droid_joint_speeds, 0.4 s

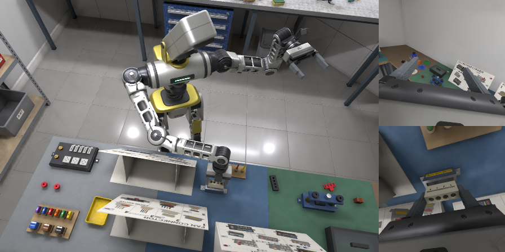R joints 72 -5 -74 55 -128 92 -97, 548 33 93, 20 -10 -97, 45 90 0, 74. L joints 8 68 61 126 -112 81 17, 363 468 530, 99 14 -8, 13 -99 -4, 110. Torso joints 467. Base. Camera 895 -248 1229, -51 19 -84, 31 95 3

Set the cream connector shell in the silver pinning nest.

[-0.06, -0.01, -0.04, -0.05, -0.02, -0.09, 0.00, 0.42, 0.00, 0.00, 0.00, 0.00, 0.00, 0.00, 0.00, 0.00, 0.000, 0.000, 0.000, 0.000]
